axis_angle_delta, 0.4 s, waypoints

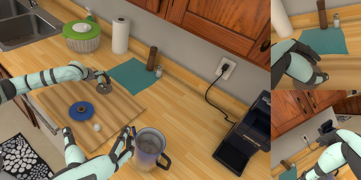R 343 -83 521, 44 84 -31, 88 -47 -3, 81, tips 13 -10 103, 18 89 104, 3 90 105. L 599 401 96, 39 -39 -84, -75 -66 -4, 29, tips 13 -19 105, 18 -60 105, 4 -60 105. Base. Camera 276 -252 813, 43 55 -71, 85 -52 11

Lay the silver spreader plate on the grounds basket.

right rotation: -0.90 0.00 -0.43 0.1
left position: 0.2 4.8 -2.4; rotation: -0.26 -0.10 0.96 5.6; gripper: 2.8; thumb: 0.0 0.0 -0.1; index: 0.0 0.0 0.0; middle: 0.0 0.0 0.0
base: 0.0 -0.1 0.0
